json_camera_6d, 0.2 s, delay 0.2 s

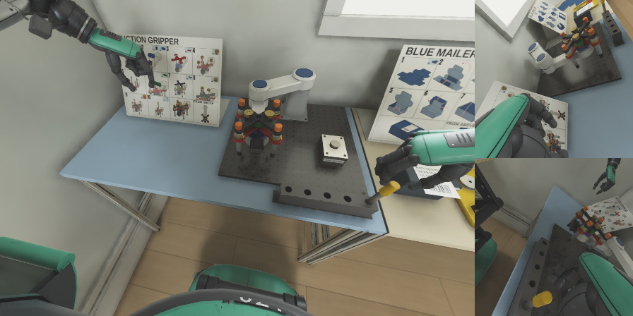R 333 48 359, 2 60 80, -93 -28 23, 37, tips 15 21 124, 24 73 125, 6 73 125, -10 40 66, -22 39 60. L -272 -207 496, 3 60 80, -96 23 -14, 21, tips 15 -22 124, 15 -72 126, 6 -43 74, -10 -40 66, -22 -39 60. Base. Head 11 45. Camera 480, -3 -60 -80
{"right": {"position": [0.333, 0.048, 0.359], "rotation": [-0.364, 0.747, -0.556, -0.931, -0.281, 0.231], "gripper": 0.037, "thumb": [0.015, 0.021, 0.124], "index": [0.024, 0.073, 0.125], "middle": [0.006, 0.073, 0.125], "ring": [-0.010, 0.040, 0.066], "little": [-0.022, 0.039, 0.060]}, "left": {"position": [-0.272, -0.207, 0.496], "rotation": [0.268, 0.766, -0.584, -0.963, 0.230, -0.141], "gripper": 0.021, "thumb": [0.015, -0.022, 0.124], "index": [0.015, -0.072, 0.126], "middle": [0.006, -0.043, 0.074], "ring": [-0.010, -0.040, 0.066], "little": [-0.022, -0.039, 0.060]}, "base": [0.000, 0.000, 0.000], "head": [0.194, 0.784]}

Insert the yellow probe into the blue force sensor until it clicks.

{"right": {"position": [0.333, 0.060, 0.376], "rotation": [-0.357, 0.749, -0.559, -0.934, -0.276, 0.227], "gripper": 0.026, "thumb": [0.015, 0.025, 0.124], "index": [0.024, 0.066, 0.125], "middle": [0.006, 0.067, 0.125], "ring": [-0.010, 0.040, 0.066], "little": [-0.021, 0.039, 0.060]}, "left": {"position": [-0.272, -0.207, 0.496], "rotation": [0.269, 0.766, -0.584, -0.963, 0.230, -0.142], "gripper": 0.021, "thumb": [0.015, -0.022, 0.124], "index": [0.015, -0.072, 0.126], "middle": [0.006, -0.044, 0.074], "ring": [-0.010, -0.040, 0.066], "little": [-0.021, -0.039, 0.060]}, "base": [0.000, 0.000, 0.000], "head": [0.194, 0.784]}
